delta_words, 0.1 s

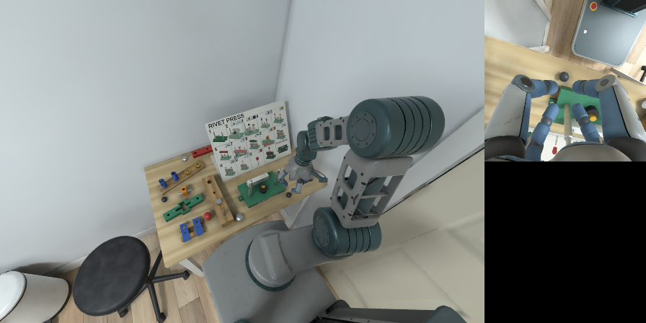R 219 683 414, 0 100 0, -100 0 1, 39, tips 0 -29 157, 29 0 157, 0 29 158, -29 0 158. Base. Head -28 52. Camera 794, 0 79 62, 100 0 0

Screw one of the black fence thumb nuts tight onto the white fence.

R right 5 down 45 ccw 2 open 1t500500500i500500500m500500500 B500500500 E501500
